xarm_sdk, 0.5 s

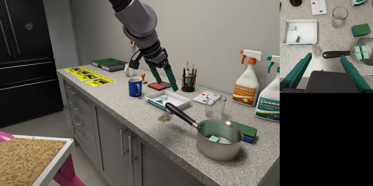R 593 421 184, 36 33 -87, 63 -78 -3, 80. Camera 573 -203 395, -12 92 -37, 99 12 -2
arm.set_servo_cartesian([592.7, 420.9, 184.2, -178.2, -29.3, 38.0])
arm.set_gripper_position(850)

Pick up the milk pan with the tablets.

arm.set_servo_cartesian([659.8, 314.7, 175.3, -179.1, -27.1, 18.2])
